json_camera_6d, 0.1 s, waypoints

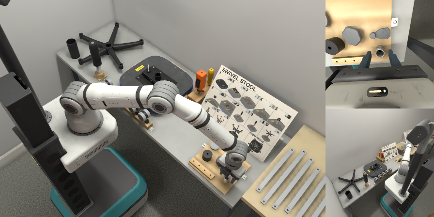R 291 305 1328, -1 62 79, 71 56 -43, 50. Base. Camera 1965, 0 -62 -79
{"arm": {"position": [0.291, 0.305, 1.328], "rotation": [0.706, -0.553, 0.443, 0.708, 0.559, -0.431], "gripper": 0.050}, "base": [0.000, 0.000, 0.000]}

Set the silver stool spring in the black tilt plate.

{"arm": {"position": [0.291, 0.317, 1.344], "rotation": [0.706, -0.553, 0.443, 0.709, 0.558, -0.432], "gripper": 0.050}, "base": [0.000, 0.000, 0.000]}
